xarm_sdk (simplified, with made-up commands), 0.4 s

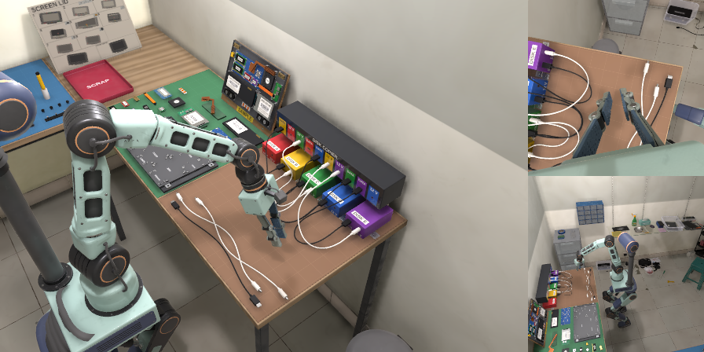R 454 -156 109, 17 -30 -94, -88 -47 -1, 21. Base. Camera -32 -771 1082, 42 59 -69, 80 -59 -1
arm.set_servo_cartesian([454.3, -156.0, 109.3, -179.3, -20.0, -62.2])
arm.set_gripper_position(132)
base.move(0.0, 0.0, 0.0)

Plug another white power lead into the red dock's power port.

arm.set_servo_cartesian([379.6, -178.6, 83.4, -179.5, -19.8, -78.9])
arm.set_gripper_position(136)
